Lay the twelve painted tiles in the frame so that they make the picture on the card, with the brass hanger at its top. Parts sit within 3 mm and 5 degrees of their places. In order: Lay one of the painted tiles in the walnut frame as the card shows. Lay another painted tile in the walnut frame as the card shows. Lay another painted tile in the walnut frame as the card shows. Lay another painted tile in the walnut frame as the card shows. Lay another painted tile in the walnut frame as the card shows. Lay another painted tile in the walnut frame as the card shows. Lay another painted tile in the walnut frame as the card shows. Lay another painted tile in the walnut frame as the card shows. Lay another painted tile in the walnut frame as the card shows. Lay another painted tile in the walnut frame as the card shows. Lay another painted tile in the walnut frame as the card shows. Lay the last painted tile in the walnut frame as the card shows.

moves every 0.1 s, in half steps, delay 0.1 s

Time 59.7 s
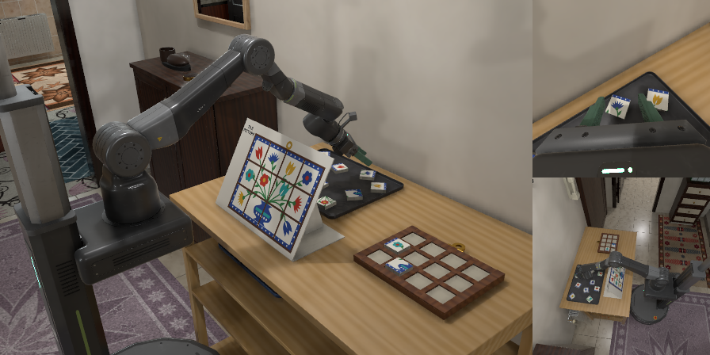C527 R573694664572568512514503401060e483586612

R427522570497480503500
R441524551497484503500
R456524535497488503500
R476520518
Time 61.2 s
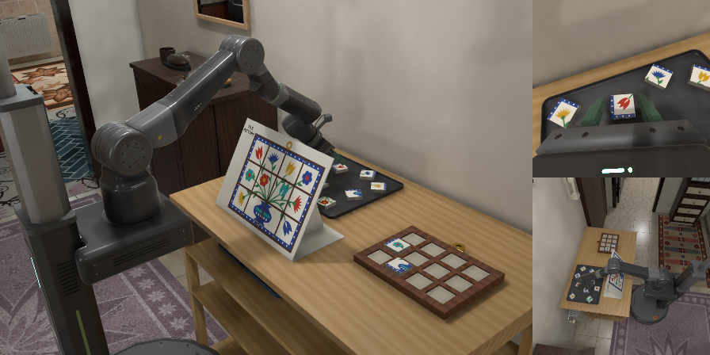C527 R554701682567571523532500405060e476588622

hold
R502518499
R504532499
R502532499
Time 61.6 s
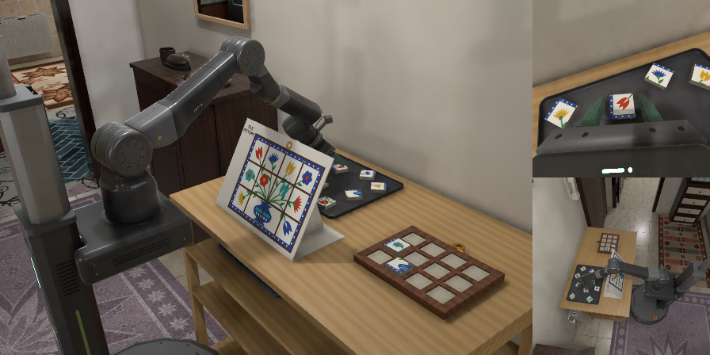C527 R555705682567571523532500405060e477591622

R500520500
R498510499
R499508498
hold
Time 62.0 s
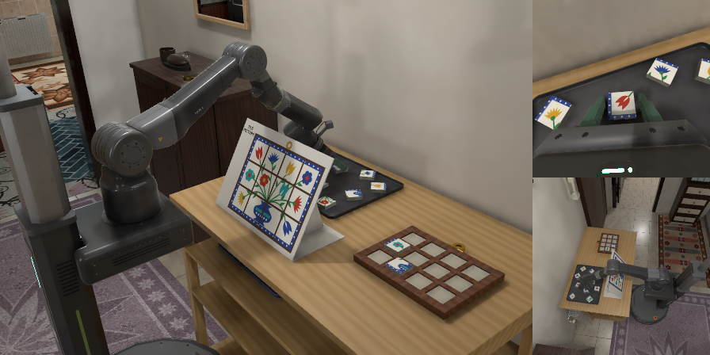C527 R555708682567571523532500405060e478593623

hold
R498500499501500498460
R498500499500500500460
R498500499500500500460
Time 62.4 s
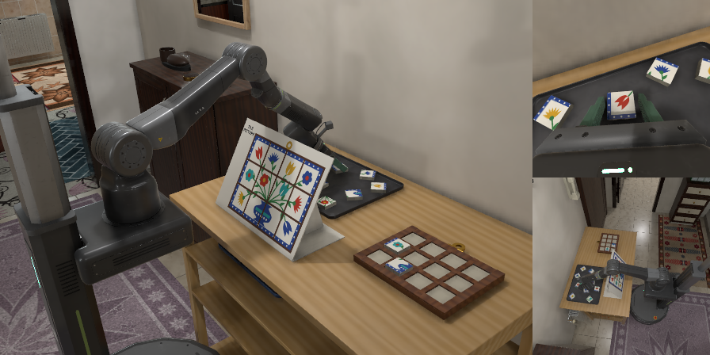C527 R555708682567571523532500405060e478593623

R499500498
R497502497500500500460
R499502498500500500490
R499502498500500500490
R498502499500500500490
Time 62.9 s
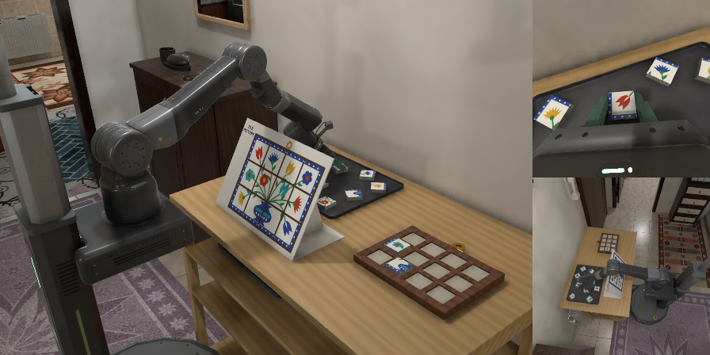C527 R555708682567571523532500405049e478593623

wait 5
R499494498
R499486498
R499472498
R499464496
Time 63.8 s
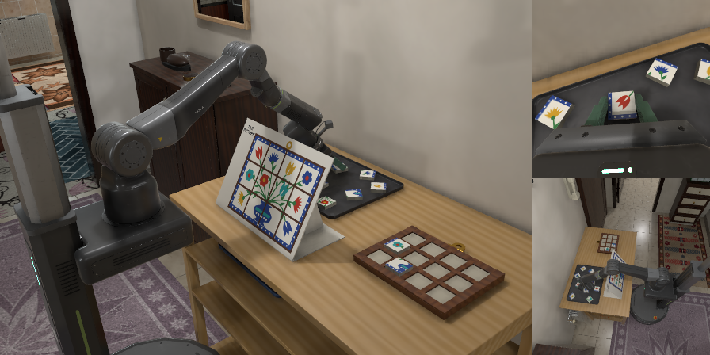C527 R555707682567571523532500405049e477592623

R505458476500506500500
R513462450499514502500
R524466422499522504500
R528474400497528503500
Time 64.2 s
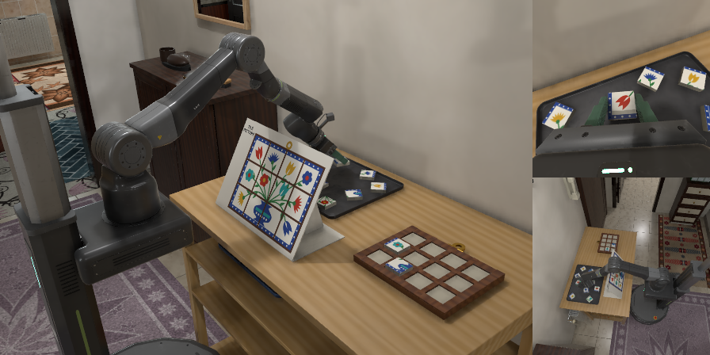C527 R557698677568571520528500404049e477585619

R530480386496532505500
R533484378496534505500
R534490374497534503500
R533492376497536503500
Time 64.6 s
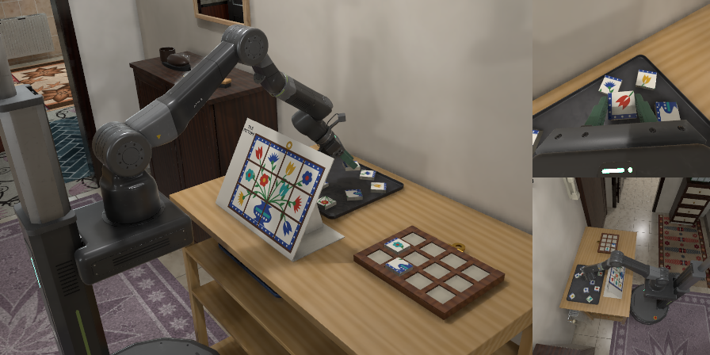C527 R565693650567574500503498400049e481578608

R531494378497536503500
R531494376498536501500
R531496376498538499500
R533498376498538499500
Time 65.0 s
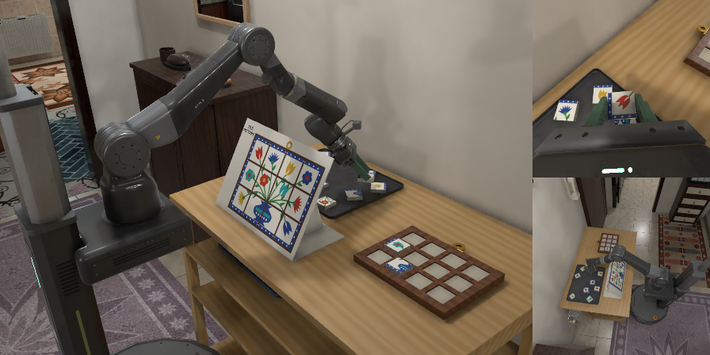C527 R572692623564575482476497403049e486577597

R533500378498536499500
R531500378499536498500
R529504377499538498500
R531506378499538496500
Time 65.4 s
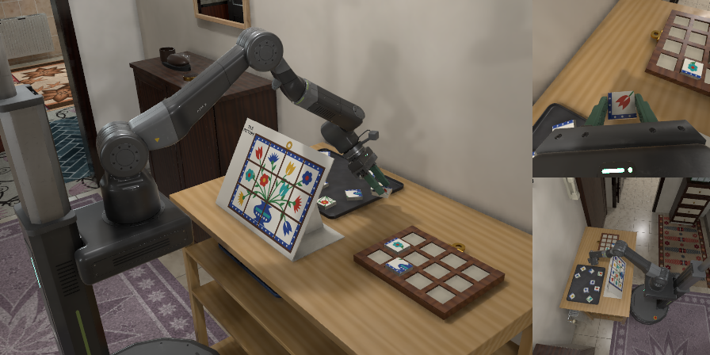C527 R580692597557574464450496413049e492579587

R530508380497538495500
R530508381498536493500
R527512391500532494500
R522516406500528494500
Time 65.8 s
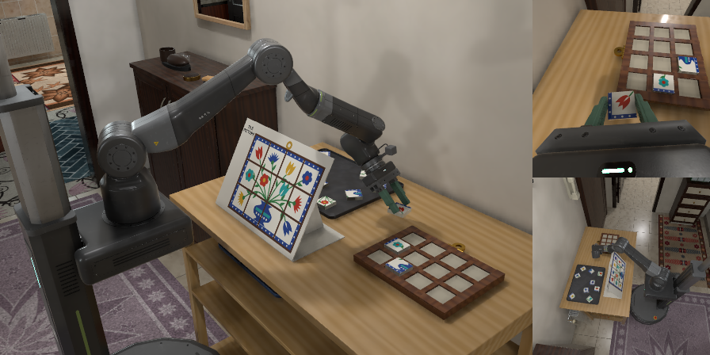C527 R587694571547572449428498430049e498586576

R516518427497522495500
R511520449497516497500
R506516473499510498500
R499514489
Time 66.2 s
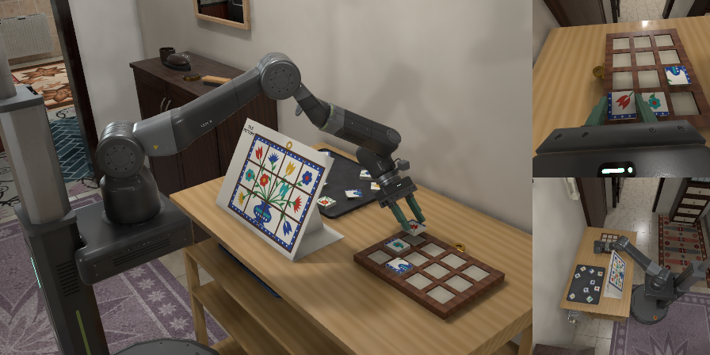C527 R591697557542571443419500441049e501591572

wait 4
R498500499
hold
hold
hold
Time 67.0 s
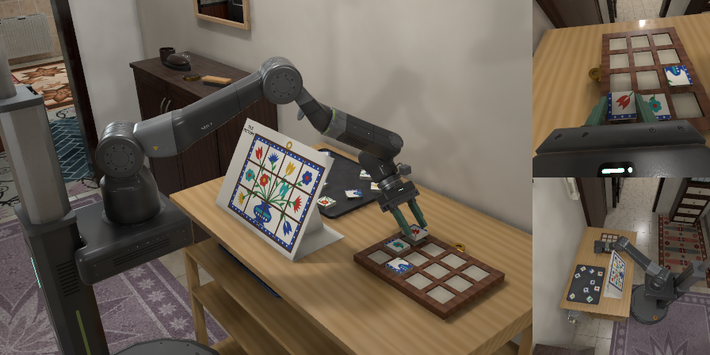C527 R591699556541570442418500442049e502593571

hold
hold
R497498503
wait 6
R498510501
R497518503
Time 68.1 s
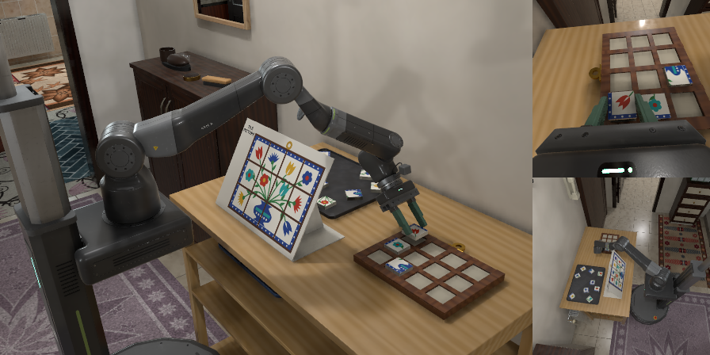C527 R591699556541570442418500442049e502594571

R497522503
R498518501
R498514501
R498508501
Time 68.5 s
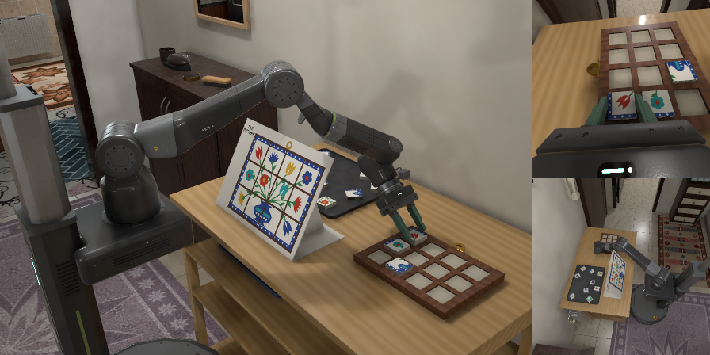C527 R591703557541570442418500442049e503596572

R498504501
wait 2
R498502499500500500514
R498502499500500500505
hold
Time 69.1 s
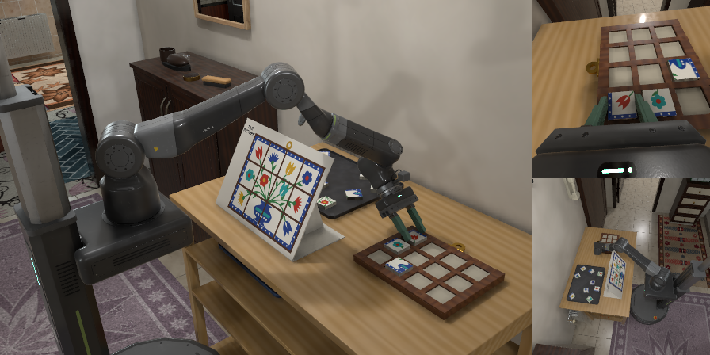C527 R591704557541570442418500442049e503597572

hold
hold
hold
R498494501
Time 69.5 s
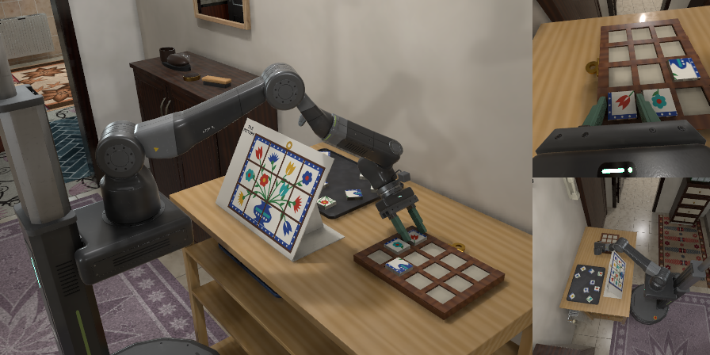C527 R591705557541570442418500442054e503597572

R498488501
R498478501
R498470499
R490464512
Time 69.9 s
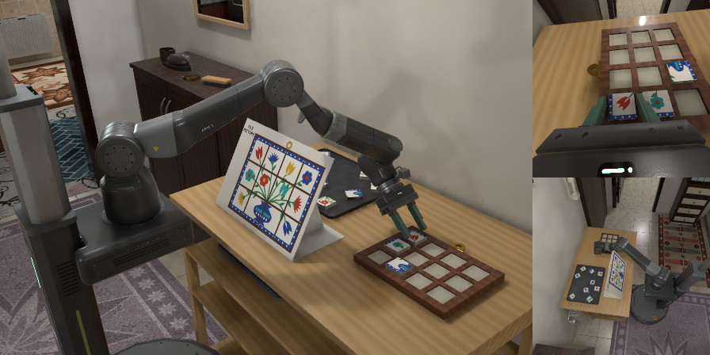C527 R591701557541570442418500442054e502595572

R479462535500498500500
R466466565499496502506
R453476588499496504500
R444484602500496506500
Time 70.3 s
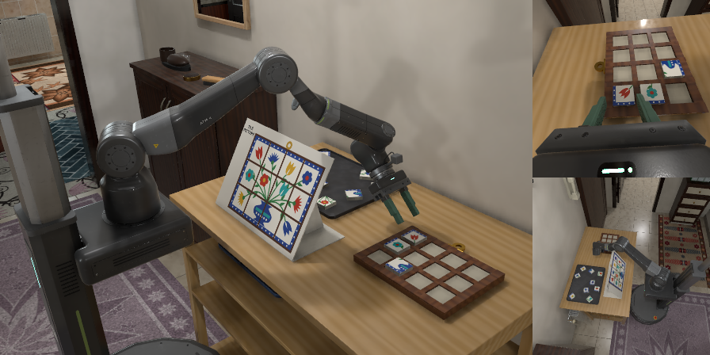C527 R584693569541571442420499441054e498586579

R441488612500494506500
R440490616498492506500
R437494617498492506500
R438496615499492504500
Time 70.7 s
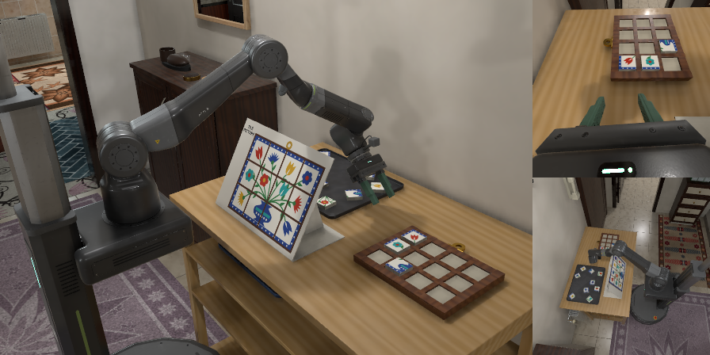C527 R571691593541572444423495436060e491581593

R439498613499492502500
R440500616499492502500
R440502616498492501500
R440506616498492499500
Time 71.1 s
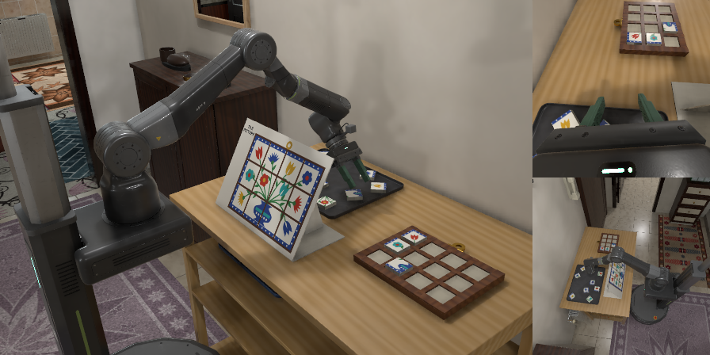C527 R558691618544572446427493432060e483581608

R440506616501492498500
R441506614502492499500
R441508614501492498500
R441512614501492496500
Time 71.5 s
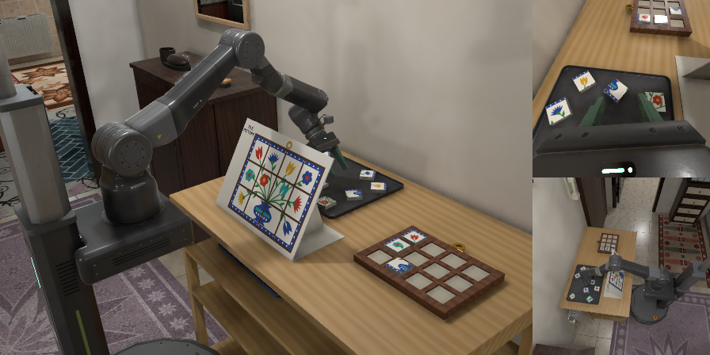C527 R545692643548571449431494427060e474584622

R441516614504492495500
R444518609506492495500
R450522598503494497500
R462526578503496497500
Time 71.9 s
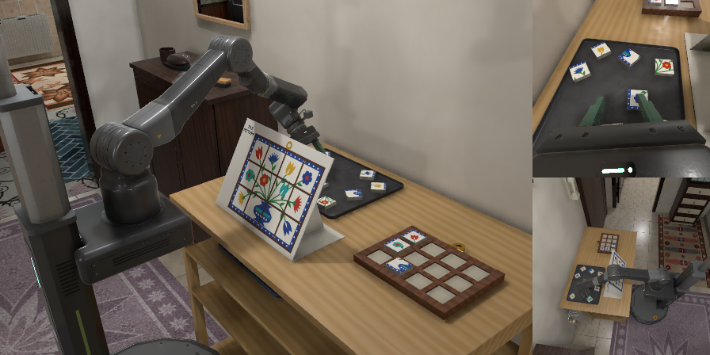C527 R533696666553571453435498424060e466592634

R471528556503496497500
R481524534
R491516516
R497512503
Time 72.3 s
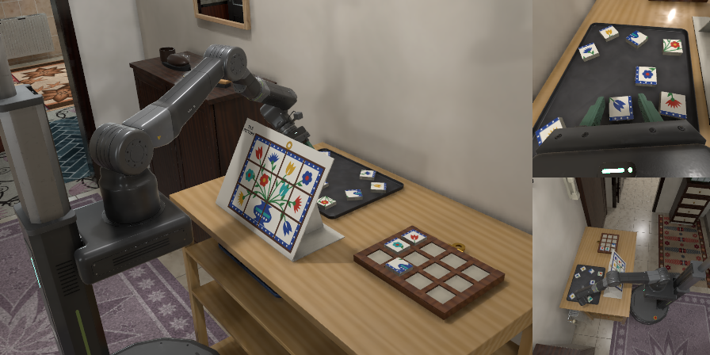C527 R529701675555570455436500423060e463598639

hold
hold
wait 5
R501500496
hold
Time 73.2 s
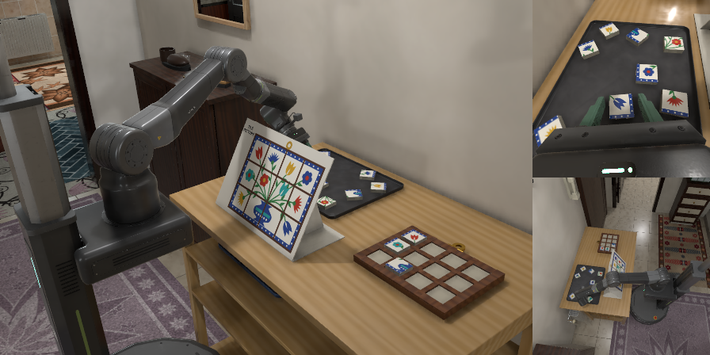C527 R529701675555570455437500423060e463599639

hold
hold
R502518499
R506534500
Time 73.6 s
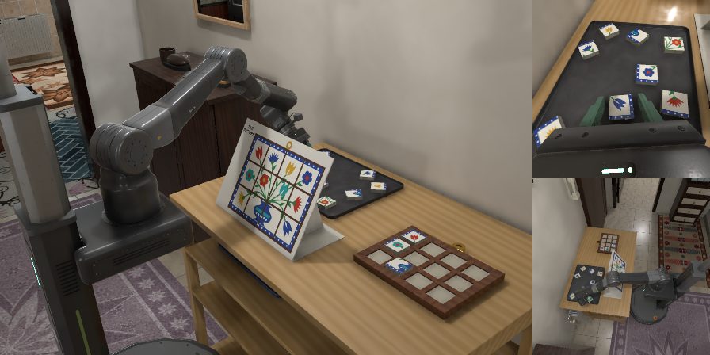C527 R529701675555570455437500423060e463598639

R505532497
R501518498
R499510498
R499510498
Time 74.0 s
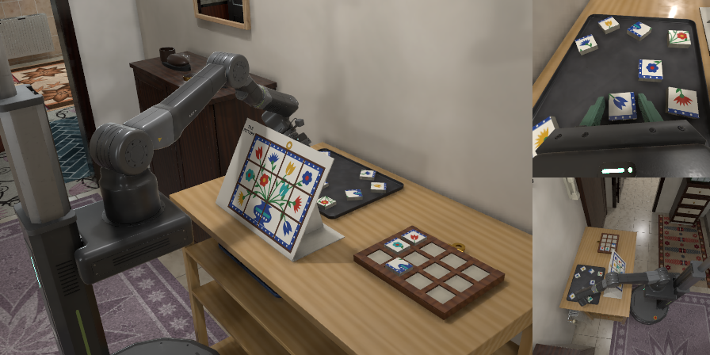C527 R530707675555570455436500423060e464604640

hold
hold
R500500500502500501460
R500500500502500501460
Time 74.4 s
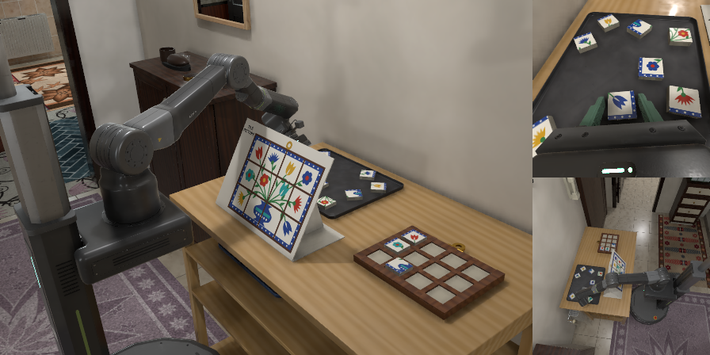C527 R530708675555570455437500423060e464604640

R501500498500500500460
hold
R499502498500500500460
R499502498500500500490
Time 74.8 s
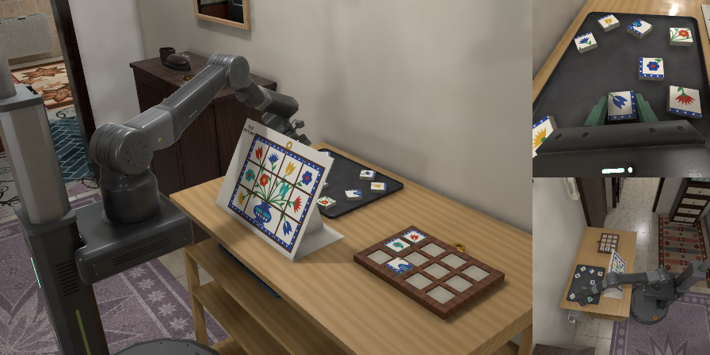C527 R530708675555571455436500423049e464604640

R499502498500500500490
R499502498500500500490
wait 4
R499494498
R499486498
R501472498
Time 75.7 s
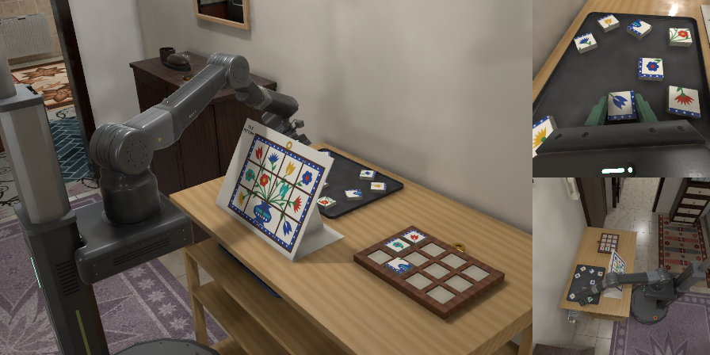C527 R530707675555571455437500423049e464604640

R503464497
R516450494504498495500
R535440488505496491500
R564438475507496485500
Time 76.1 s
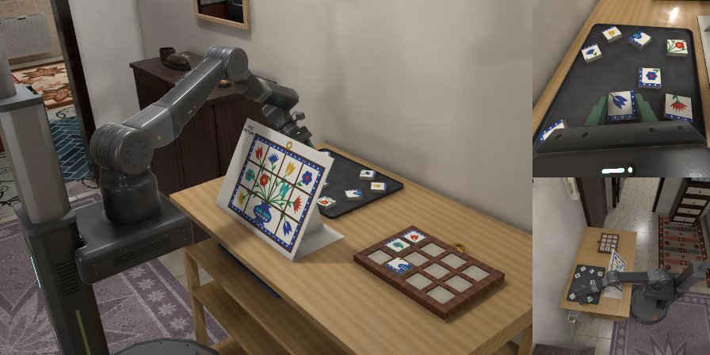C527 R534696674558570457438503422049e464595637

R590446465508494481500
R608454455506490479500
R613456451507488477500
R615462445505488476500
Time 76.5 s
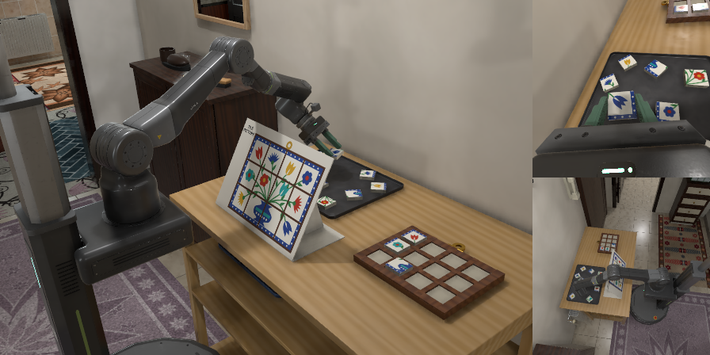C527 R556686666570563465444516419049e470589629

R614466440503486478500
R613470436503484478500
R610472433500484479500
R607476428499484481500
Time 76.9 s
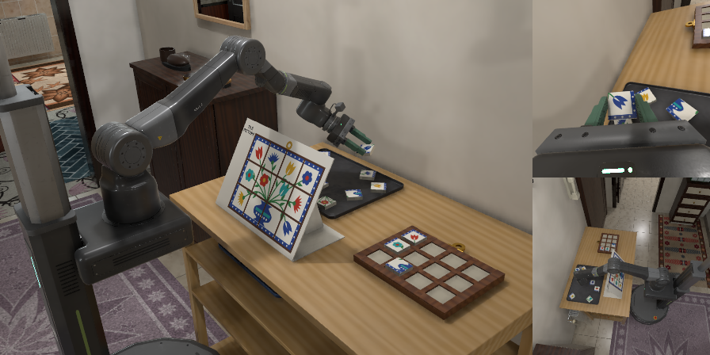C527 R580679653582552474456525414049e479589619

R605478423498482480500
R598480417497480482500
R593482413494478484500
R587484407491478487500
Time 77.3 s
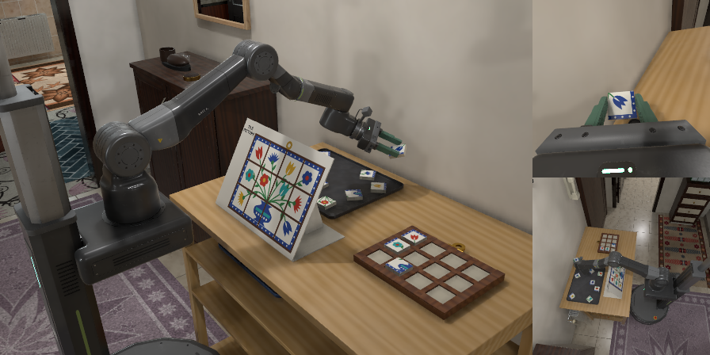C527 R600675639589542484470528409049e486590610

R580488403490478491500
R571490396490476493500
R564492392489476495500
R553494387488476498500
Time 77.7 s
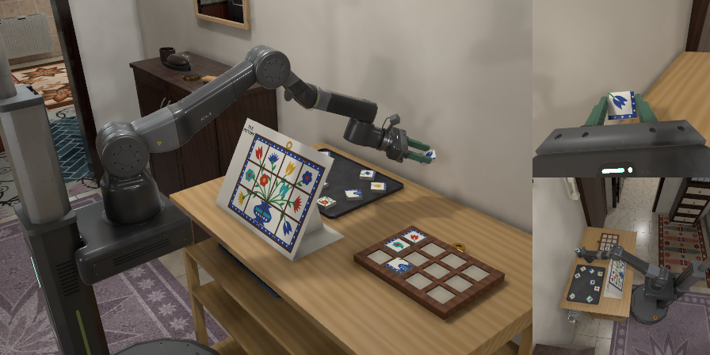C527 R619672615594535498490521403049e496591592

R542496383485476502500
R530498380485474502500
R520502379485474502500
R510506378484474504500
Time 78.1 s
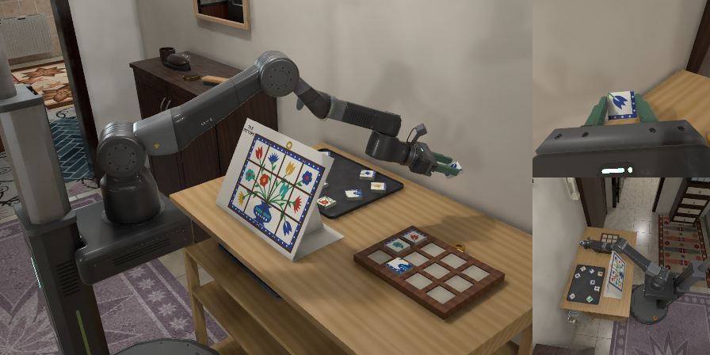C527 R627672592592537510506512401049e500590578

R500508375483474501500
R490510374485474502500
R481512375487474502500
R471516381488476505500
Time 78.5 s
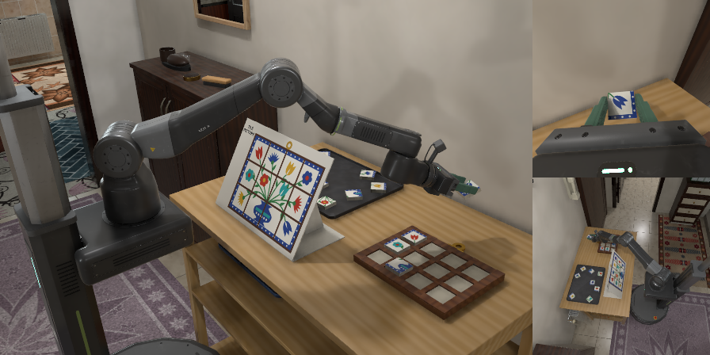C527 R627674562588541525528499404049e502591553

R463520380487478509500
R456522382488480511500
R449524384488482513500
R442528386489484515500
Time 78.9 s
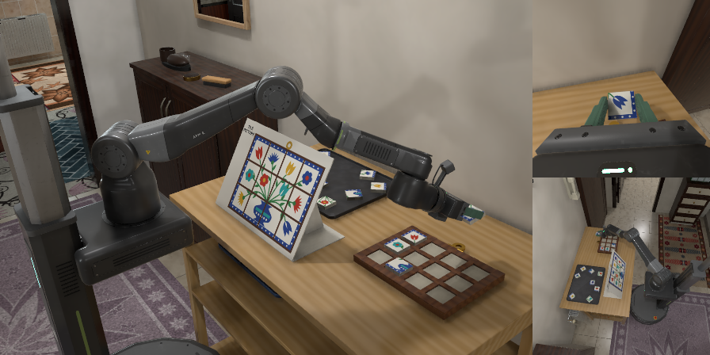C527 R618679536580550534543494410049e500591537

R437530391491484516500
R432536394492486519500
R428540399494488521500
R432546413494490519500
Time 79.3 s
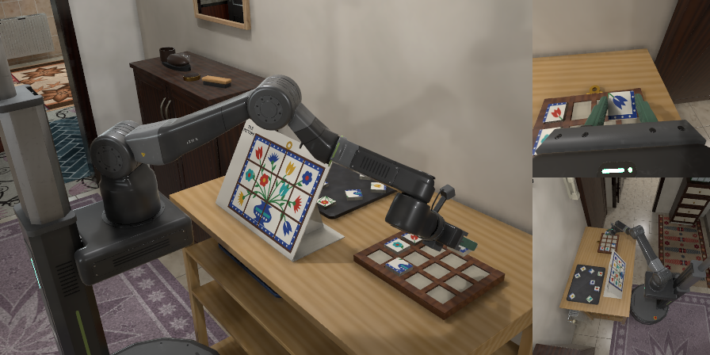C527 R606686516569561538552495415049e498592526

R440548428495492517500
R456548451498494514500
R471542470499496510500
R484532485
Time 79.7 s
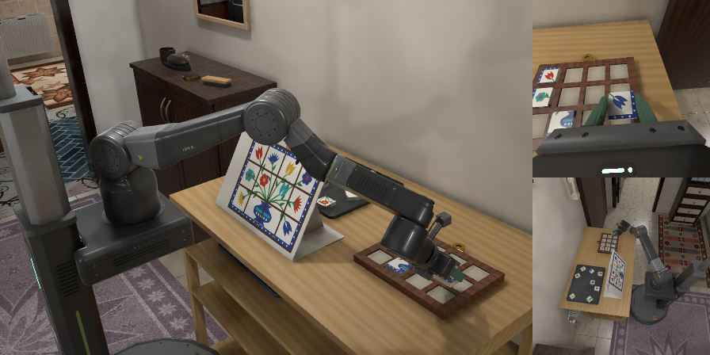C527 R596696502559570540557499418049e496597517

R493520494499500502500
hold
hold
hold
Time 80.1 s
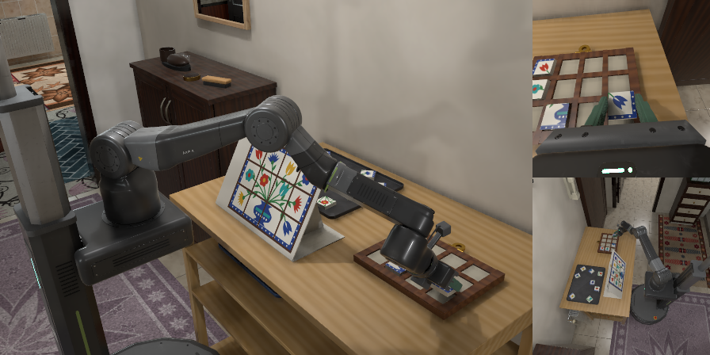C527 R595699500558571540557500418049e497600515

hold
hold
hold
R498500501
R495500503
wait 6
R490508499
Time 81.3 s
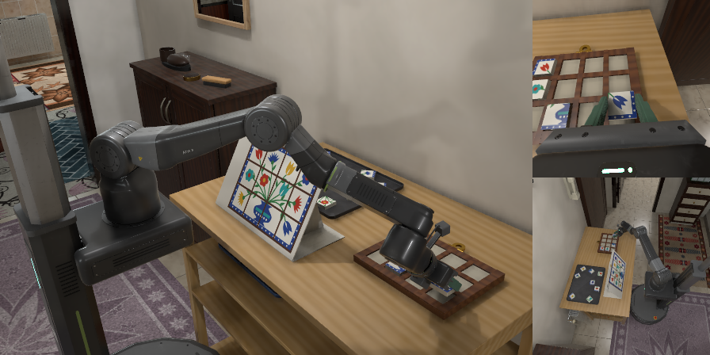C527 R594699501558571540557500418049e497600515

R484518497
R486522498
R492520500502500501500
R496514501
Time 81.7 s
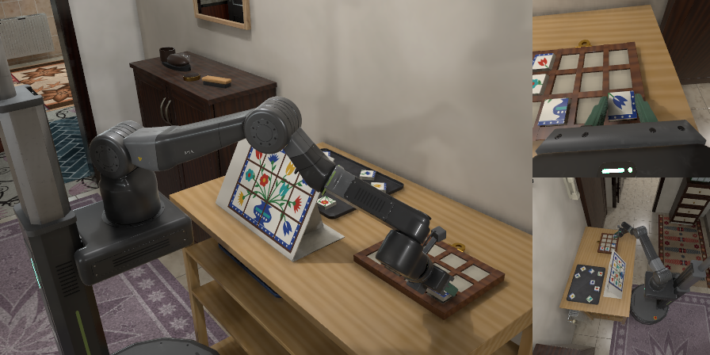C527 R592704500558571541557501418049e497602514

R498508499
R498504499
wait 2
R498502501500500500514
R498502501500500500505
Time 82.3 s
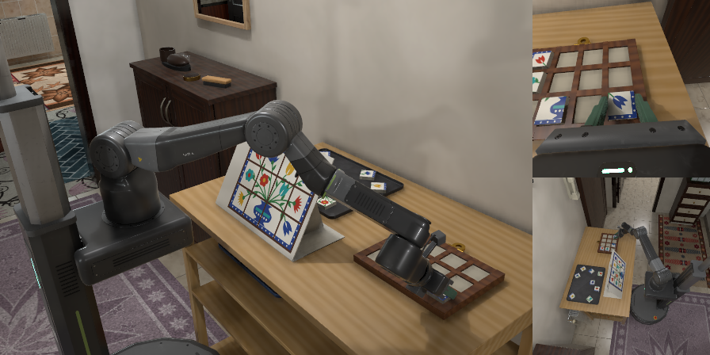C527 R592705500558571541557501418049e497603514

hold
hold
hold
hold
R498494499
